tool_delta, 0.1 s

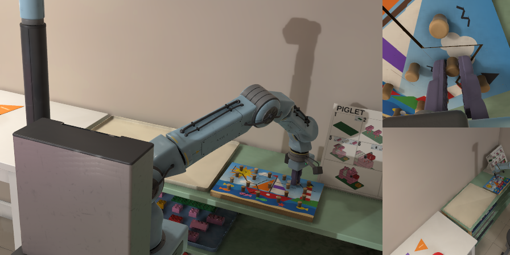R 413 823 1516, 0 100 -1, 70 0 72, 13. Base. Camera 859, 3 39 92, 100 -7 0

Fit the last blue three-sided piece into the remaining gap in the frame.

R500500500501499500515 B500500500
